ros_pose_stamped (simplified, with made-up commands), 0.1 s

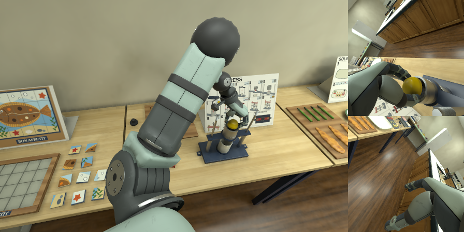R 444 -221 1182, 0 0 -100, 91 -42 0, 81, tips 13 -8 103, 20 86 105, 5 88 106, -9 34 55. L 494 346 1068, 0 0 -100, -70 71 1, 38, tips 13 -10 105, 20 -61 105, 5 -61 105, -8 -36 47. Base. Head 65 46. Camera 88 74 1553, 29 63 -72, 91 -42 0
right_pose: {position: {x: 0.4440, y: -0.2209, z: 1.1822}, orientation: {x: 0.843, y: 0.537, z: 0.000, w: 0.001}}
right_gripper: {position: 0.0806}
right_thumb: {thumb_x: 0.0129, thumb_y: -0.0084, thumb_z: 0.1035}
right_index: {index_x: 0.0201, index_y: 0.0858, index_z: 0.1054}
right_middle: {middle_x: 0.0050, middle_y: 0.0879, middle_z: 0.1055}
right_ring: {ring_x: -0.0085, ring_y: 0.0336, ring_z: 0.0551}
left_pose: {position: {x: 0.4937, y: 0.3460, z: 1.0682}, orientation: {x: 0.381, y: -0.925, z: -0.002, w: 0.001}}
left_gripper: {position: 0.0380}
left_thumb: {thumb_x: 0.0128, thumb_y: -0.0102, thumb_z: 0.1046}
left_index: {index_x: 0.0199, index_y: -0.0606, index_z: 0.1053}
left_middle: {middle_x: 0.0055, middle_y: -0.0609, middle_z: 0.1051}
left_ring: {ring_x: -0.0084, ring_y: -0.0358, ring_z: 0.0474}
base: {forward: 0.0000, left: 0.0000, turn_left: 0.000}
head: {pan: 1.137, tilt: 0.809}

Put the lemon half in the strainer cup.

right_pose: {position: {x: 0.4439, y: -0.2205, z: 1.1823}, orientation: {x: 0.843, y: 0.537, z: 0.000, w: 0.001}}
right_thumb: {thumb_x: 0.0128, thumb_y: -0.0084, thumb_z: 0.1035}
right_index: {index_x: 0.0201, index_y: 0.0875, index_z: 0.1055}
right_middle: {middle_x: 0.0049, middle_y: 0.0880, middle_z: 0.1055}
right_ring: {ring_x: -0.0085, ring_y: 0.0334, ring_z: 0.0550}
left_pose: {position: {x: 0.4953, y: 0.3461, z: 1.0634}, orientation: {x: 0.381, y: -0.925, z: -0.002, w: 0.002}}
left_gripper: {position: 0.0232}
left_thumb: {thumb_x: 0.0135, thumb_y: -0.0210, thumb_z: 0.1035}
left_index: {index_x: 0.0192, index_y: -0.0547, index_z: 0.1042}
left_middle: {middle_x: 0.0054, middle_y: -0.0549, middle_z: 0.1033}
left_ring: {ring_x: -0.0084, ring_y: -0.0359, ring_z: 0.0473}
base: {forward: -0.0001, left: 0.0000, turn_left: 0.000}
